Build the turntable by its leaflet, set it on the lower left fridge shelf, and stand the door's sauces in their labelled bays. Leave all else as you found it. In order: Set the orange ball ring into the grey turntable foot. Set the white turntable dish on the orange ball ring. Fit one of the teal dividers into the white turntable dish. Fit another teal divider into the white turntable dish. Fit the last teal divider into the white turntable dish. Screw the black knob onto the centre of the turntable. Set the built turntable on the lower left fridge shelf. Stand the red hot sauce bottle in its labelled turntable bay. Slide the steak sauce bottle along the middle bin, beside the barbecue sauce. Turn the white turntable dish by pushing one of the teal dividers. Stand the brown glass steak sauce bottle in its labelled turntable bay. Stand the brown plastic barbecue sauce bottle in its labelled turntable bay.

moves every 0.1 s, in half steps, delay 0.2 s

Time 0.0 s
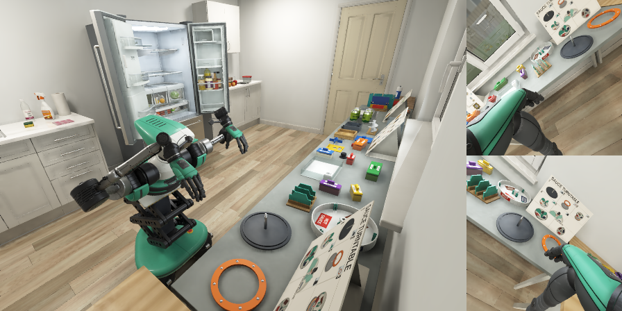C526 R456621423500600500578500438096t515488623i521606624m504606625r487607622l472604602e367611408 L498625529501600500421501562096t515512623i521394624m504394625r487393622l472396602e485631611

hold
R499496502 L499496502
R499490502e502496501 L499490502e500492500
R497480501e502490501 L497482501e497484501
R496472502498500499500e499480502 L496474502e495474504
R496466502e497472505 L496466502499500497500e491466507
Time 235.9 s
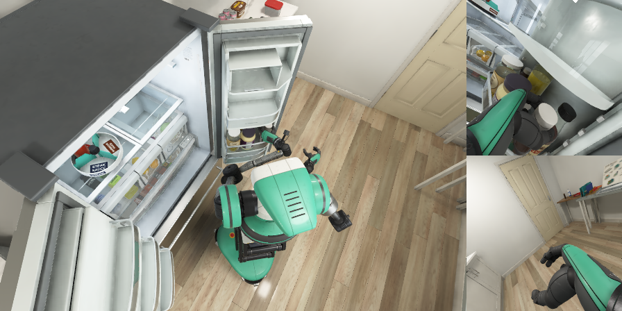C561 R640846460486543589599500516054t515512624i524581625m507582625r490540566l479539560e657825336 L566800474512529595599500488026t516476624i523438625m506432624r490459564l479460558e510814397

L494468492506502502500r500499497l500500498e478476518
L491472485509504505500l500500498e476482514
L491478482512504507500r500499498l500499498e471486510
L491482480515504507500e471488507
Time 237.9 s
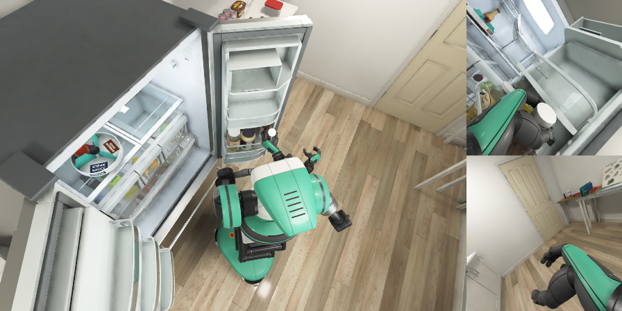C561 R640846460486543589599500516054t515512624i524581625m507582625r490540566l479539560e657825336 L566780451517482597597523488022t516474624i523440624m507436624r490456556l478459551e502819394

L464426450484496507500e504486511
L440428459478490511500e504504498
L412444472479484514500e496518486
L394458481479478516500t500474491i498510497m499509496e484524482
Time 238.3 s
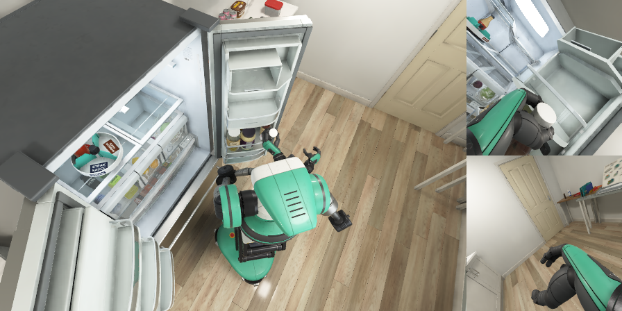C561 R640846460485543589599500516054t515512624i524581625m507582625r490540566l479539560e657825336 L563766440518490598596524485022t516474624i523440624m507436624r490456556l478459551e502816396

L388474486482476516500e487540466
L388482486484476513500e493546455
L386484487486472511500e495538462
L385478492488468508500e497524475
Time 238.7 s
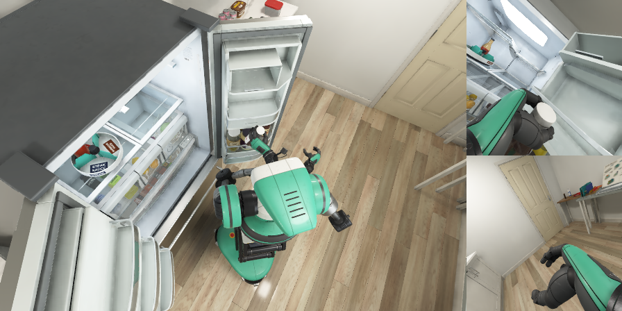C561 R640846460485543589599500516054t515512624i524581625m507582625r490540566l479539560e657825336 L541757436504508600594532493022t516474623i523439624m506436624r490456556l478459551e501822392

L386472497492466504500e489508494
L387468503497466500500e475492508
L385468505501464498500e466488513
L384468506504464495500t498475492i499512496e463486514
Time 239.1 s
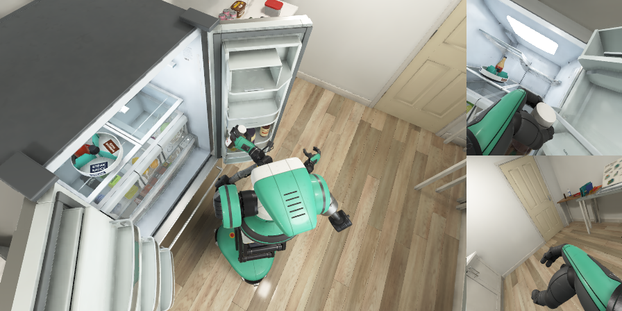C561 R640846460485543589599500516054t515512624i524581625m507582625r490540566l479539560e657825336 L515753435483517597592537510022t516474623i523439624m506436624r490456556l478459551e500827386

L382472502508468491500e462488508
L382476496509470489500e462488505
L382478489507472488500e463490504
L383480482504474488500e463490504
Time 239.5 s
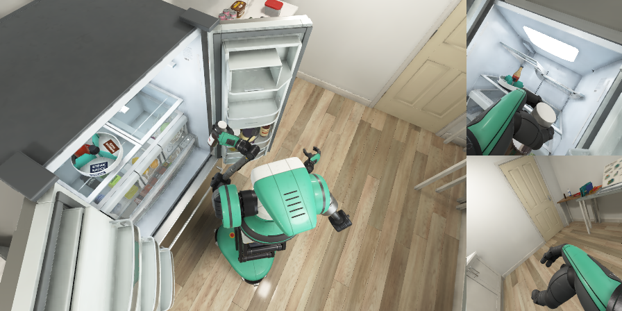C561 R640846460485543589599500516054t515512624i524581625m507582625r490540566l479539560e657825336 L490748436461517590589532533022t516474623i523439624m506436624r490456556l478459551e493824388

L384480475505478491500i499510497e463492498
L385482471506480492500e461494494
L387482467505484494500e459494493
L396484467504486495500e464496491
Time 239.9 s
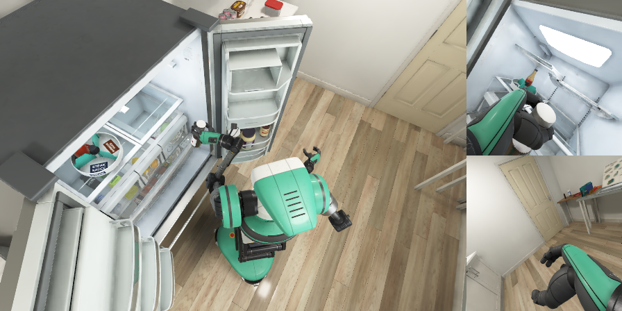C561 R640846460485543589599500516054t515512624i524581625m507582625r490540566l479539560e657825336 L464744432447518583584523549022t515474623i523439624m506436624r490456556l478459551e485822389

L419488473504488498500e471496492
L444490480503492500500e478498492
L470494489
L490496497500498500500
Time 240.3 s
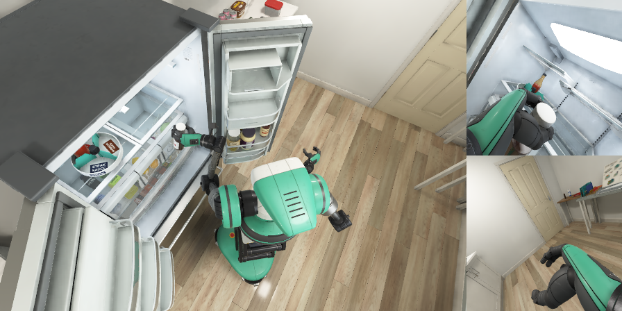C561 R640846460485543589599500516054t515512624i524581625m507582625r490540566l479539560e657825336 L442742426439518577579517558022t515474623i524439624m506435624r490456556l478459551e478821387

hold
hold
hold
hold
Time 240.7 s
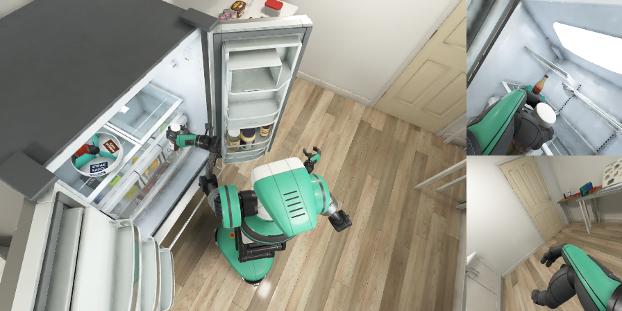C561 R640846460486543589599500516054t515512624i524581625m507582625r490540566l479539560e657825336 L437741424438518576578517560022t515474623i524439624m506435624r490456556l478459551e476821386

hold
L501496498
L503496497
hold
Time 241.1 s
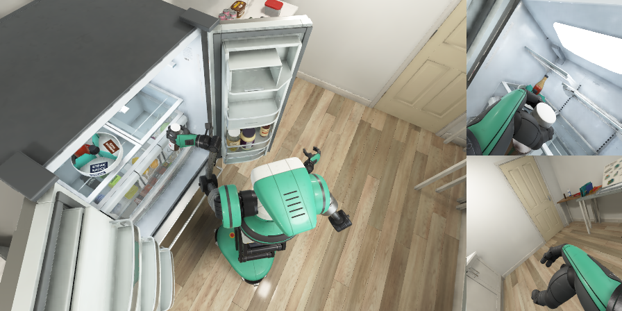C561 R640846460486543589599500516054t515512624i524581625m507582625r490540566l479539560e657825336 L437741424438518576578517560022t515474623i524439624m506435624r490456556l478459551e476821386

hold
hold
L469502490501496493500
L436508481503494487500
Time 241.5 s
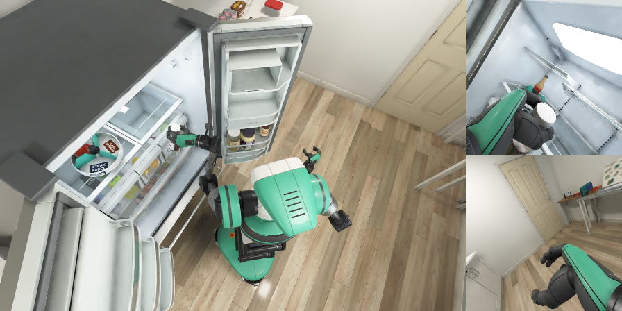C561 R640846460486543589599500516054t515512624i524581625m507582625r490540566l479539560e657825336 L438741424438518576578517560022t515474623i524439624m506435624r490456556l478459551e476821386

L412512472503494490500e479502488
L400512465503494497500e469508475
L396504454503494500500e467506473
L401494445502494501500e465498479
